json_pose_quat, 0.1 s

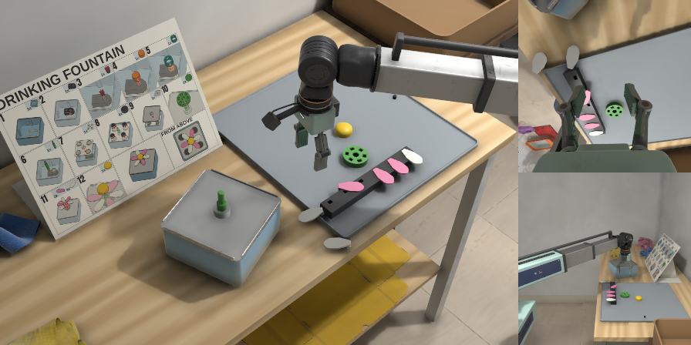R 585 -573 110, 0 0 -100, -23 -97 0, 63. Base. Camera 1320 125 1109, -45 -52 -72, -76 65 0
{"arm": {"position": [0.585, -0.573, 0.110], "rotation": [0.001, -0.993, 0.116, -0.002], "gripper": 0.063}, "base": [0.000, 0.000, 0.000]}

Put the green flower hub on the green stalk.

{"arm": {"position": [0.511, -0.570, 0.094], "rotation": [0.003, -0.989, 0.146, 0.002], "gripper": 0.066}}
